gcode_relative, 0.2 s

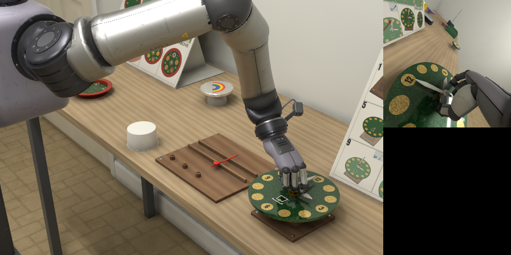R 424 -362 67, 6 -8 -99, -29 -96 6, 9, tips 14 24 89, 15 52 92, 6 37 56, -8 35 50. Base. Camera -325 -1058 747, 52 72 -47, 80 -60 -4

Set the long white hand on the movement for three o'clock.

G91 G1 X0.0 Y0.3 Z5.1 A0.0 B0.0 C0.0 S10.2
